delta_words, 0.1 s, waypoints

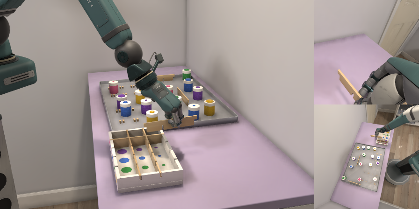R 43 415 911, 22 92 33, 60 15 -79, 0, tips 15 29 126, 20 46 120, 5 41 112. Base. Camera 504, -1 37 93, 100 2 0

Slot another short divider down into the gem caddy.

R left 77 down 4 near 47 tipnear 1 cw 3 tipleft 2 open 1t500506499i500499500m500497498 B500500500
